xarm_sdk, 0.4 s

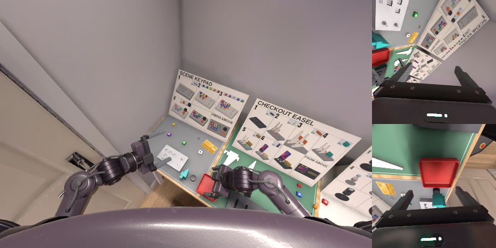R 300 -113 74, 22 40 -89, -91 41 -4, 110. L 392 86 243, 60 -73 -33, 64 18 75, 110. Base. Head 0 54. Camera 125 0 769, 58 0 -81, 0 -100 0
right.set_servo_cartesian([300.4, -112.6, 73.9, -177.4, 26.7, -112.8])
right.set_gripper_position(850)
left.set_servo_cartesian([391.7, 85.7, 242.5, 113.8, 35.1, 53.3])
left.set_gripper_position(850)
base.move(0.0, 0.0, 0.0)
head.move(0.1, 54.3)

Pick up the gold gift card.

right.set_servo_cartesian([286.9, -108.0, 46.5, -180.1, 24.9, -119.0])
left.set_servo_cartesian([392.2, 86.0, 242.2, 113.8, 35.1, 53.3])
base.move(-0.1, 0.0, 0.0)
